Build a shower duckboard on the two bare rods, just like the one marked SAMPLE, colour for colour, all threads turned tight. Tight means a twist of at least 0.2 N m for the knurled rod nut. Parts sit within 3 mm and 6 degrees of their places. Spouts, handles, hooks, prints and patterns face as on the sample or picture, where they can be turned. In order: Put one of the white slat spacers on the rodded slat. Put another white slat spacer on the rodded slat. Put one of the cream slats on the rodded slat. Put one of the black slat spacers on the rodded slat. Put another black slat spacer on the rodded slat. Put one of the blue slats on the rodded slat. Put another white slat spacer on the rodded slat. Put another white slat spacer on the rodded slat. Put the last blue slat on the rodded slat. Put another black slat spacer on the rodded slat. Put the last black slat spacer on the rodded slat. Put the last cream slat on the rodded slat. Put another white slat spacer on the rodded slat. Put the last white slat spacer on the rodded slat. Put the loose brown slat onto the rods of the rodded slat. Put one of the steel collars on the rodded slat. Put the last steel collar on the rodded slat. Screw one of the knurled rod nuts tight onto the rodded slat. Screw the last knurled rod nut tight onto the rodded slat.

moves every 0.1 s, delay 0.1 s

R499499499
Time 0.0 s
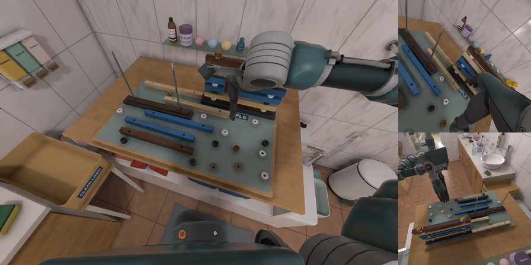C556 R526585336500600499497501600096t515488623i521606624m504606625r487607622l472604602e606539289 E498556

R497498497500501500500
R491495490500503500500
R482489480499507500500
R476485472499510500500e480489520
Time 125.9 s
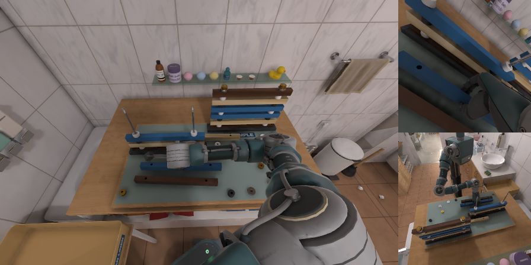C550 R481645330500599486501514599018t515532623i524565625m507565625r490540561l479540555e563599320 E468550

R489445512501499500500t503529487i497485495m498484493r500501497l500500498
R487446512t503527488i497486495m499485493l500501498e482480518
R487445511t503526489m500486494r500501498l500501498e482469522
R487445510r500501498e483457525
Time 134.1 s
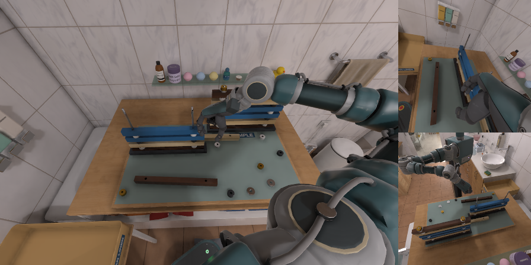C550 R513603328493596475414507550039t515520624i523574625m507574625r490540566l478539559e611549290 E468550

R524543471498485503500
R522545473498486503500
R520546474498487502500
R519546474498487502500
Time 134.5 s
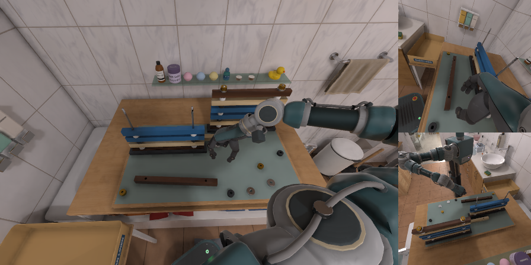C550 R523620317494595470405504532039t515520624i523574625m507574625r490540566l478539559e613546284 E468550

R518546474499487502500
R517546475499487502500
R516545477499488502500
R512537482499491502500
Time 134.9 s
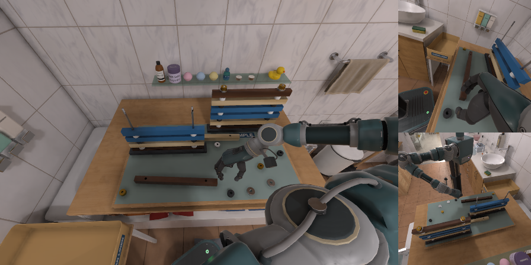C550 R531639307496594467401501515039t515520624i523574625m507574625r490540566l478539559e612548288 E468550

R508527488500494501500
R503514494
R501504498500499500500
R499499499
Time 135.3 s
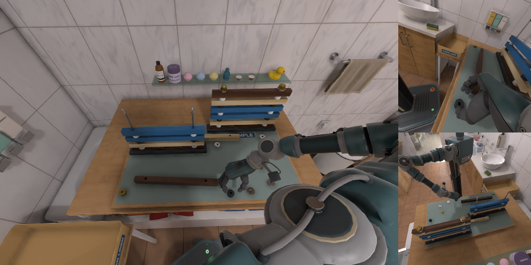C550 R534649303497594466400500508039t515520624i523574625m507574625r490540566l478539559e611550290 E468550

hold
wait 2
R499499500
R498499500
hold
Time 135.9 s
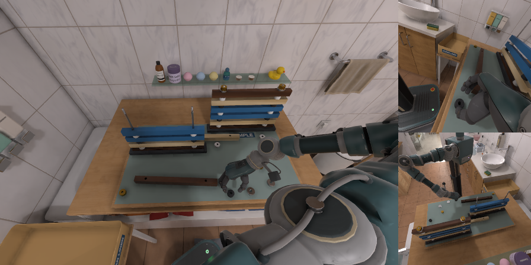C550 R534649303497594466400500508039t515520624i523574625m507574625r490540566l478539559e611550290 E468550

hold
hold
R499512499
R499524499
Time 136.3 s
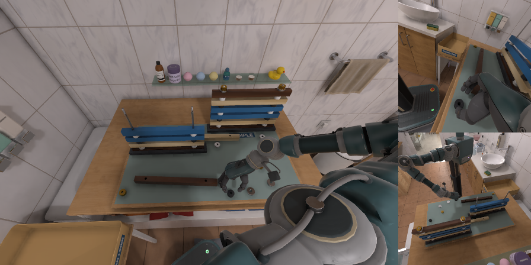C550 R533650303497594466400500508039t515520624i523574625m507574625r490540566l478539559e610550292 E468550

R500526499
R500520499
R499511499
hold
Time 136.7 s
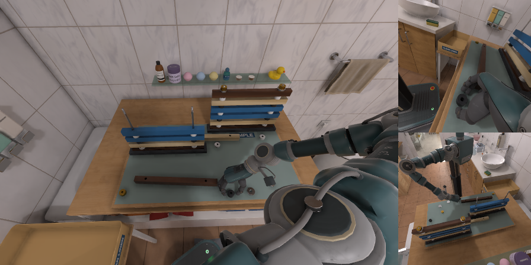C550 R533658303497594466400500508039t515520624i523574625m507574624r490540566l478539559e607554296 E468550

Rt500500501m500501501
R500500499
Rt500502500i500498500m499499501
Rt500505500i500492500m499494501
Rt500505500i500494500m500491501
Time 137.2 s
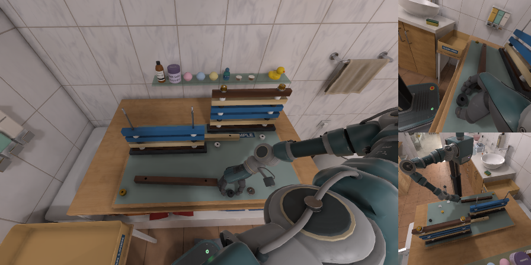C550 R533658303497594466400499508037t515520624i523573625m507573625r490540566l478539559e607554297 E468550

Rt500504500i500496500m500496500
Rt500504500i500496500m500495500
Rt500504500
Rt500501500i501500500m500499500
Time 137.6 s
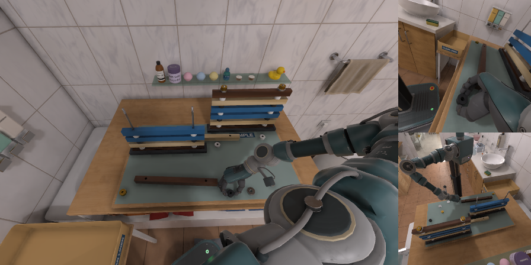C550 R533658303497594466400499508026t515526624i523566625m507568625r490540566l478539559e608554297 E468550

Rt501513496i499494498m499495498r500500499l501500499
R499498499t502525491i498488496m499490496r500500497l501500497
R494485502t503529489i498485495m499487495
R486469506t502523492i498486495m500489496r500500497l501500497
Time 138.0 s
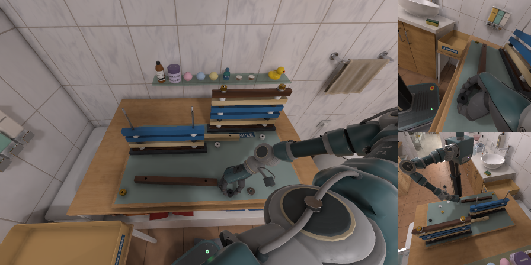C550 R533658303497594466400500508020t515530623i523565625m506566624r490540564l479539558e608553296 E468550

R474461512t502517495i499488497m500491497r500500497l501501497
R464461517t502516495i498489497m500492497
R456465522t502514496i499491498m499493498r500500497l500500498
R454467525t501512497m499494499l500500498
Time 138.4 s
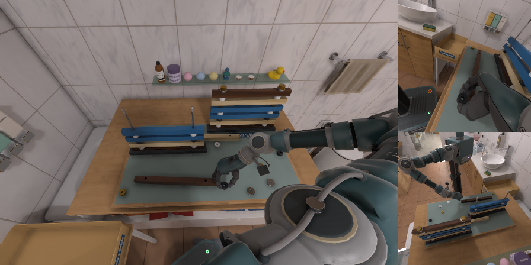C550 R522643309497594466400500507021t515529624i524565625m507565624r491540560l480540554e607554298 E468550

R453469525t501511497i499492498m500495499r499501497
R454468524t501510498i499493498m500496499l500501498
R455468524500500501500t501509498i499494499m500497499e476507531
R456467524t501508498i499495499r500501499l500501499
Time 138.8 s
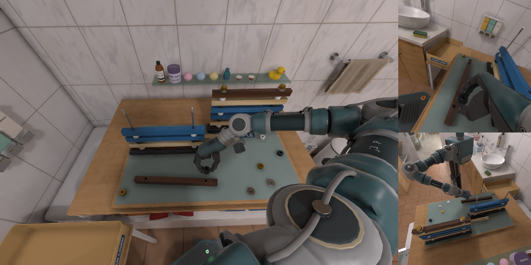C550 R504630319498594466400500507021t515528624i524564625m506565625r490541557l479540552e598558309 E468550

R456467524m500498499
R456467523t501507498i499496498r500501499l500501499
R456467524r500502499
R456466524m500498499
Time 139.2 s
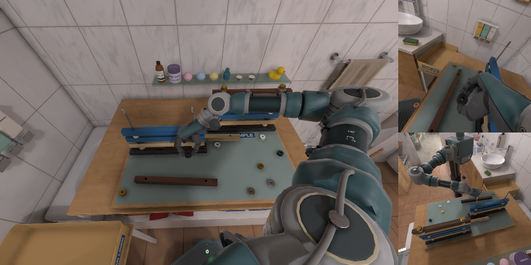C550 R486617330498594466400500507022t515528624i524565625m506565625r490542556l478541551e585559322 E468550

R457466524t502510498i499494499m500497499
R457467524t502514496i499492498m500495498
R457467524t502515496i499491498m500494498e457490522
R456467523
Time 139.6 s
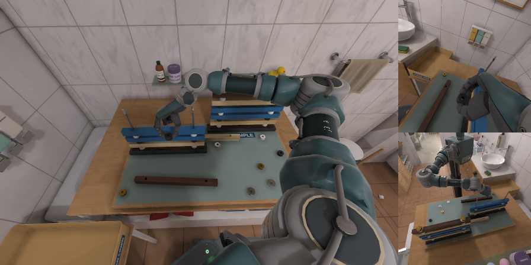C550 R469604340498594466400500507021t515529624i524565625m506565625r490543556l478542551e568557331 E468550

R456467523t501513496
R456468523t501513497
R456469524t501512497
R455471524i498492498m500495499e446487508
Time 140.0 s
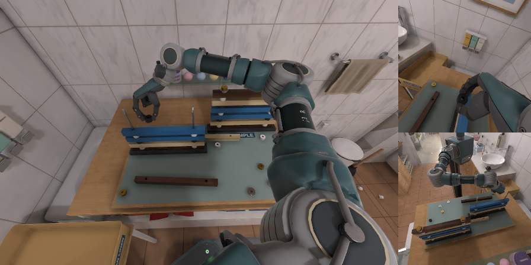C550 R451590350498594466400500507021t515528624i524564625m506565625r490543556l478542551e549552337 E468550

R453476523t502511497i498493498m500496499e441487505
R453482521501499500500t502512497e440490500
R463496515t502513497i499492498m500495498
R476508508
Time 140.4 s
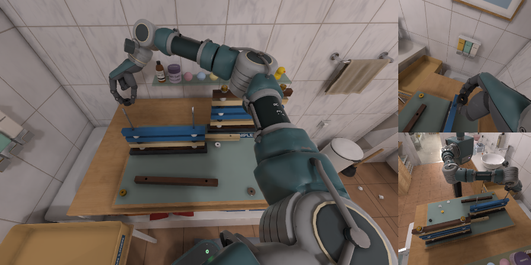C550 R432582360498594466400500506021t516528624i523564625m506565625r490543556l478542551e526548338 E468550

R490509503t501513497
R497503500t501508498i499494498m500498499
Rt501507498
Ri499495498
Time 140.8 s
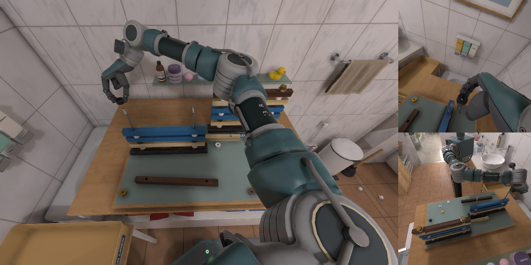C550 R428585362498594466400500506022t516528624i523564625m507565625r490543556l478542551e523550337 E468550

Rl500500501
Rt501511497i499494498m500497499
Rt501513497i499492498m500496499
R501500497t501514497m500495499
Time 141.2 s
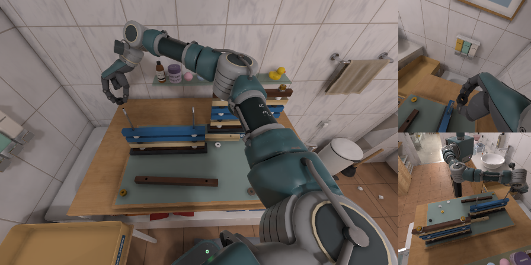C550 R428585362498594466400500506022t515528624i523564625m507565625r490543556l478542551e523550337 E468550

hold
Rt501513497
Rt501511497m500496498
Rt501509497i499493498
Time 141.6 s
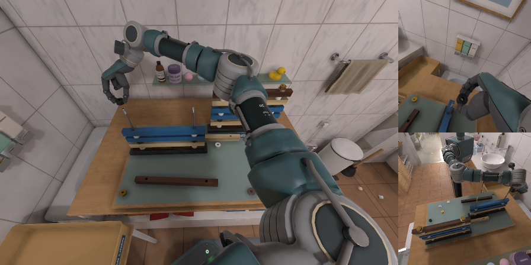C550 R428585362498594466400500506021t515528624i524564625m507565625r490543556l478542551e523550337 E468550

R501499495t501507499i499494499m500497499
R504500489i499495499m500498500
R506501487501500501500t501509498i499494498m500497499
R506501487t501509498i499495498m500498499
